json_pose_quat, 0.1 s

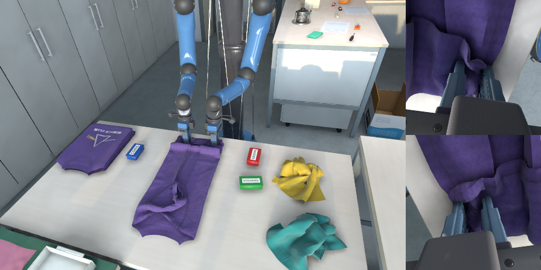R 567 -77 817, 8 0 -100, 100 0 8, 23. L 554 74 816, 9 0 -100, -100 0 -9, 22. Base. Camera 1544 420 1713, -72 -30 -63, -32 94 -8
{"right": {"position": [0.567, -0.077, 0.817], "rotation": [0.029, 0.706, 0.707, 0.029], "gripper": 0.023}, "left": {"position": [0.554, 0.074, 0.816], "rotation": [0.032, -0.708, 0.705, -0.029], "gripper": 0.022}, "base": [0.000, 0.000, 0.000]}

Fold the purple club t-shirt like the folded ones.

{"right": {"position": [0.570, -0.078, 0.811], "gripper": 0.017}, "left": {"position": [0.556, 0.074, 0.812], "rotation": [0.026, -0.708, 0.705, -0.023], "gripper": 0.017}}
